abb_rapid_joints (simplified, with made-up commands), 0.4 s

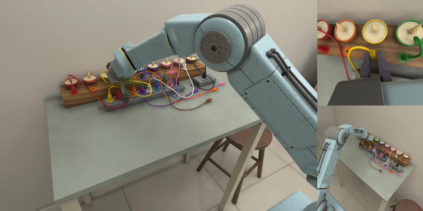R joints -27 47 -8 74 -6 16 6, 764 273 863, 69 18 -70, 26 -96 0, 14. Torso joints 373. Base. Camera 91 419 1244, 71 -38 -60, -45 -89 2
MoveAbsJ [-26.9,47.1,-7.9,74.5,-6.1,15.8,6.4], v10, fine, tool0;
g_MoveTo 14.3;
Set_torso [373.2];
Set_base [0.0,0.0,0.0];

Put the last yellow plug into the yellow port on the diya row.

MoveAbsJ [-26.3,47.7,-7.0,70.8,-8.0,24.2,3.3], v40, fine, tool0;
g_MoveTo 25.7;
Set_base [-0.1,0.0,0.0];
